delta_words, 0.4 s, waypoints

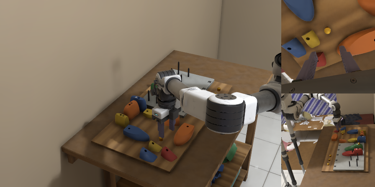R 66 845 1060, 0 100 0, 71 0 70, 49. Base. Camera 928, -2 54 84, 100 4 0

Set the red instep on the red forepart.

R left 10 down 14 near 47 cw 2 B500500500
